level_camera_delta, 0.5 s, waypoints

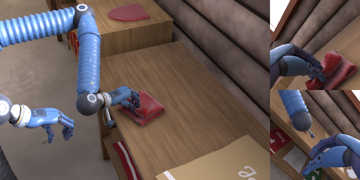R -253 749 625, 16 98 7, 89 -18 41, 35, tips 15 16 144, 23 66 143, 6 66 142, -10 68 138. L 0 869 885, 46 82 34, -66 57 -49, 4, tips 15 -25 144, 23 -45 143, 7 -44 144, -11 -42 138. Camera 1710, 0 66 75, 100 0 0

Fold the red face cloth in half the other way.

R500500500500500500501t500499500i500500500m500501500 L497484497499500501511t501503501i500486499m499484498r500481501
